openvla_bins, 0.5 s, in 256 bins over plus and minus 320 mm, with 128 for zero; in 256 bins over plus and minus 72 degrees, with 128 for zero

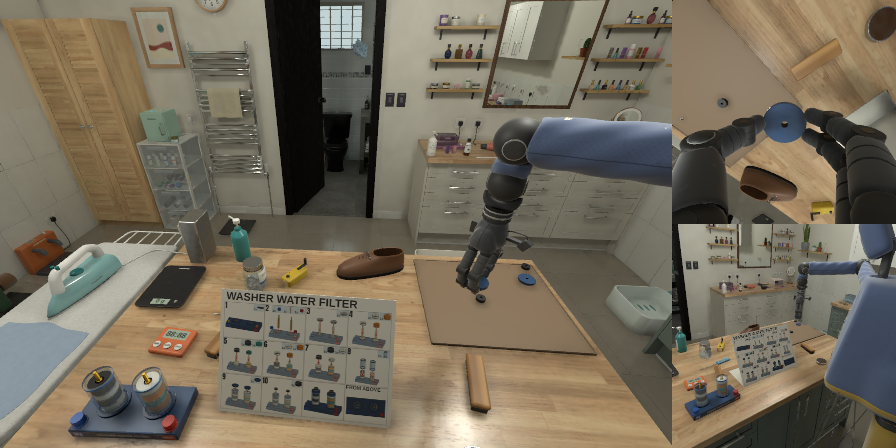R 365 138 787, 1 85 52, -78 34 -53, 49, tips 0 -36 176, 15 36 178, -15 35 178. Base. Camera 780, -1 -86 -51

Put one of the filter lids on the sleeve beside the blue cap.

75 111 106 128 127 128 56 128 128 128 128 128 128 128 128 128 128 128 128
